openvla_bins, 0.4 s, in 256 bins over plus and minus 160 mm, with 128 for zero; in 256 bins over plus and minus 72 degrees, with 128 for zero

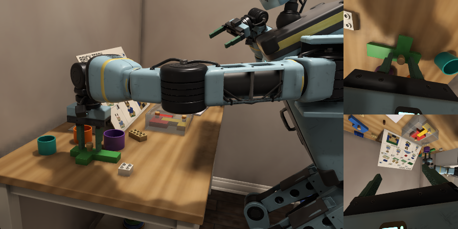R 210 -327 1236, -84 52 -13, 44 54 -72, 110. L -237 91 820, -7 95 31, -98 -12 16, 42. Base. Camera 395, 7 -95 -32

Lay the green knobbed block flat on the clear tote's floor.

128 128 128 128 128 128 255 128 128 127 128 128 128 0 128 128 128
